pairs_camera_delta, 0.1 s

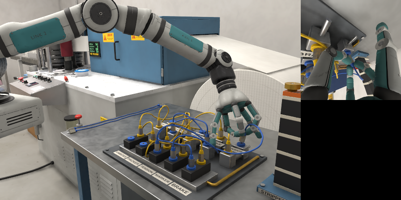R 277 109 763, 20 92 -33, 34 -38 -86, 13, tips 0 -11 129, 95 -31 143, 11 10 132, -12 12 133, -90 -29 145. Base. Camera 1189, -3 -97 -26

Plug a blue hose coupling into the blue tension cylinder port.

position x=-3 y=+6 z=+3 rotation rx=+2.3 ry=-0.6 rz=+1.8 grip=-12 thumb thumb_x=+0 thumb_y=+3 thumb_z=-1 index index_x=+0 index_y=+0 index_z=+0 middle middle_x=-7 middle_y=-4 middle_z=-5 ring ring_x=+7 ring_y=-7 ring_z=-5 little little_x=+0 little_y=+0 little_z=+0 | base forward=+0 left=+0 turn_left=+0.0
